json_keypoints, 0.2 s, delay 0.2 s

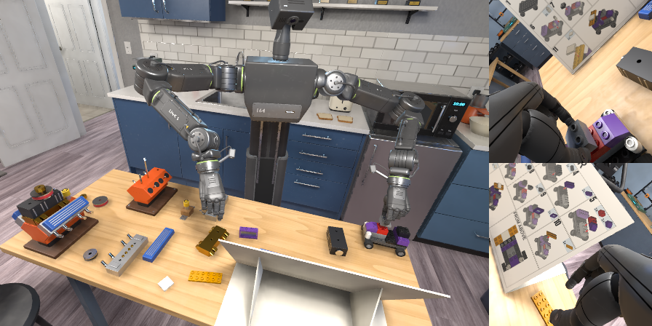R 564 -181 1042, 0 0 -100, 94 34 0, 18, tips 13 18 105, 13 60 105, 6 36 62, -9 34 55, -18 33 50. L 459 362 955, 0 1 -100, -97 25 0, 17, tips 12 -18 104, 12 -57 105, 5 -38 53, -8 -35 47, -18 -35 43. Base. Camera 1072 -106 1508, -86 -1 -51, -4 100 4
{"right": {"points": [563.9, -180.8, 1161.7, 545.9, -187.1, 1041.7, 581.2, -174.1, 1041.7], "thumb": [13.2, 18.2, 105.0], "index": [12.7, 60.4, 105.5], "middle": [5.6, 36.5, 62.4], "ring": [-8.6, 33.8, 55.4], "little": [-18.1, 32.7, 49.9]}, "left": {"points": [459.2, 360.8, 1075.0, 441.0, 366.3, 955.1, 476.9, 356.9, 955.0], "thumb": [12.3, -17.6, 104.4], "index": [12.4, -56.8, 105.2], "middle": [5.2, -37.7, 52.6], "ring": [-8.1, -35.3, 47.0], "little": [-18.3, -35.2, 42.8]}, "base": [0.0, 0.0, 0.000]}

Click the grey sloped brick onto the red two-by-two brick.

{"right": {"points": [563.8, -180.7, 1161.7, 545.7, -187.0, 1041.8, 581.2, -174.0, 1041.7], "thumb": [13.0, 18.1, 105.0], "middle": [5.6, 36.3, 62.2], "ring": [-8.6, 33.9, 55.6], "little": [-17.4, 32.8, 49.1]}, "left": {"points": [460.1, 359.1, 1072.3, 450.0, 361.5, 952.3, 471.4, 355.9, 952.4], "thumb": [13.8, -29.5, 102.0], "index": [14.5, -45.1, 102.2], "middle": [5.2, -37.2, 53.3], "ring": [-8.2, -35.0, 47.2], "little": [-18.0, -35.2, 42.8]}}
